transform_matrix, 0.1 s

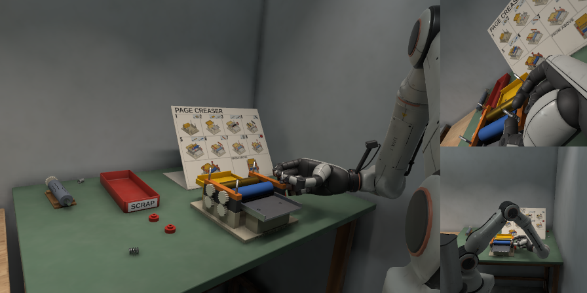R 522 -127 111, -4 99 -14, 100 4 0, 7, tips 25 46 155, 25 88 157, 9 62 105, -14 57 93, -31 56 84. Base. Camera -39 358 335, 87 -45 -20, -44 -89 8
matrix: -0.002 0.999 -0.041 0.522 0.137 0.041 0.990 -0.127 0.991 -0.003 -0.137 0.111; gripper: 0.007; thumb: 0.025 0.046 0.155; index: 0.025 0.088 0.157; middle: 0.009 0.062 0.105; ring: -0.014 0.057 0.093; little: -0.031 0.056 0.084
base: 0.000 0.000 0.000

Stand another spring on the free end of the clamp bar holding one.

matrix: -0.003 0.999 -0.041 0.522 0.138 0.041 0.990 -0.134 0.990 -0.003 -0.138 0.119; index: 0.025 0.087 0.157; middle: 0.008 0.062 0.105; little: -0.030 0.056 0.084
